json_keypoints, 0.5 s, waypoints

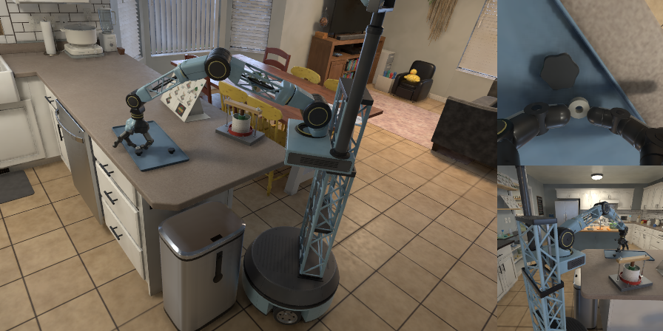R 947 38 21, 6 -1 -100, 100 1 6, 18, tips 0 -23 158, 30 113 166, 0 18 160, -30 112 167. Base. Camera 248 1515 923, 6 -85 -52, -99 -13 10
{"arm": {"points": [939.2, 38.4, 140.3, 927.6, 37.5, 19.4, 965.8, 38.1, 21.8], "thumb": [0.0, -23.4, 157.8], "index": [30.3, 112.6, 166.2], "middle": [0.0, 18.2, 160.4], "ring": [-30.3, 111.9, 166.8]}, "base": [0.0, 0.0, 0.000]}

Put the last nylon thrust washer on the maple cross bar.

{"arm": {"points": [894.9, -8.6, 220.3, 890.4, -9.6, 99.9, 913.8, -6.8, 101.3], "thumb": [0.0, -21.2, 156.7], "index": [30.3, 106.8, 170.3], "middle": [0.0, 14.6, 158.8], "ring": [-30.3, 105.5, 170.7]}, "base": [0.1, 0.0, 0.000]}
